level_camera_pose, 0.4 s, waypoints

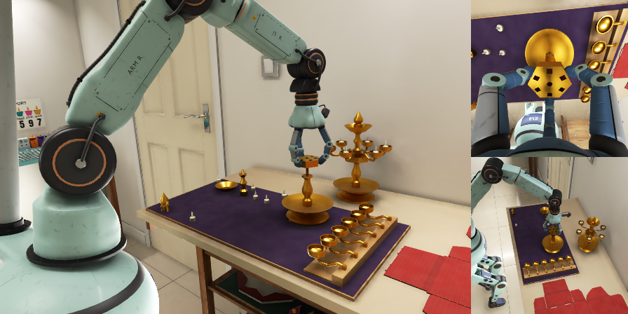R 183 236 847, 1 100 0, 22 0 -98, 55, tips 0 -35 146, 31 18 146, -31 18 146. Base. Camera 418, -1 25 97, 100 6 0
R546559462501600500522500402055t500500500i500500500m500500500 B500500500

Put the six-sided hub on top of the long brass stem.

R546561462501600500522500402040t500529488i465478480m536477479
